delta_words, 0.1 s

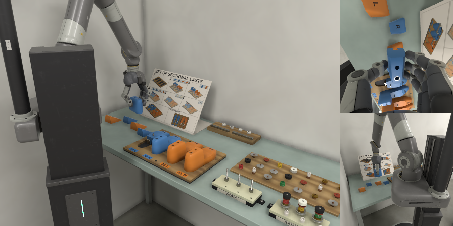R -175 554 1492, 5 100 4, 82 -6 56, 40, tips 0 -33 175, 30 31 178, 0 30 178, -30 28 178. Base. Camera 709, 0 38 92, 100 -1 0

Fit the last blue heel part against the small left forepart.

R right 13 up 1 near 46 cw 18 close 15t500513496i500492498m500493498r500494499
